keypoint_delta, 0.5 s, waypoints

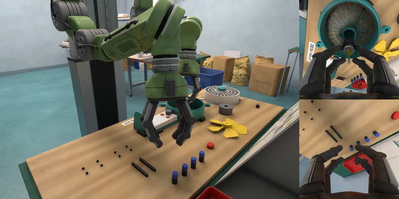R 37 241 370, 3 98 -21, 99 0 13, 30, tips 18 -23 147, 18 23 147, -18 23 146, -18 -23 147. L 127 263 660, -6 98 -21, 95 0 -31, 29, tips 19 22 147, 18 -23 147, -18 -16 146, -18 17 146. Base. Camera 351, -1 37 93, 100 2 0

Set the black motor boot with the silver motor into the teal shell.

R500500500t500500500i500500500m500500500r500500500 L506511519490499503517498486t500497499i500504499m500498501r500503500 B500500500
